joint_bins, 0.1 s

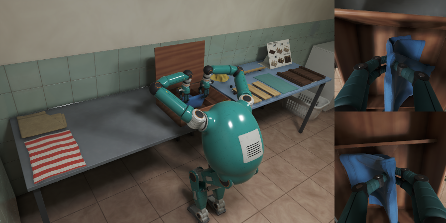R joints 134 64 -68 118 111 -98 -94, 423 -97 128, 6 0 -100, -100 -1 -6, 5, tips 0 -11 145, 12 11 145, -12 10 146. L joints 143 66 -79 119 -65 92 85, 418 100 128, 4 1 -100, 100 2 4, 4, tips 0 11 144, 12 -9 146, -12 -10 146. Torso joints 297. Base. Camera -902 1170 1153, 68 -48 -55, -53 -84 8

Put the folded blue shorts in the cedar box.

126 128 128 131 129 130 130 0 128 128 128 128 128 128 128 128 128 127 128 128 131 130 127 130 0 128 128 128 128 128 128 128 128 128 128 128 128 128
